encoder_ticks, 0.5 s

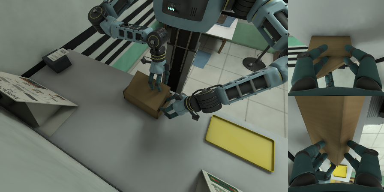R joints 66 23 -85 115 57 -83 -86, 382 33 128, 18 21 -96, -98 8 -17, 52, tips 19 -33 131, 19 35 131, -19 30 131, -19 -31 131. L joints 74 52 -100 96 -65 48 20, 449 111 79, -7 -61 -79, 99 -12 1, 39, tips 19 28 131, 19 -28 131, -19 -29 131, -19 28 131. Torso joints 792. Base. Camera 793 179 653, -50 -28 -82, -48 88 -1
2793,2312,1084,3355,2695,1107,1065,52,19,-33,131,19,35,131,-19,30,131,-19,-31,131,2888,2637,905,3141,1306,2593,2276,39,19,28,131,19,-28,131,-19,-29,131,-19,28,131,792,0,0,2048

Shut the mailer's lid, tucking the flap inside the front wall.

2799,2305,1095,3344,2709,1096,1074,51,19,-34,131,19,34,131,-19,31,131,-19,-32,131,2876,2622,903,3123,1305,2586,2267,40,19,28,131,19,-28,131,-19,-28,132,-19,28,131,791,0,0,2048
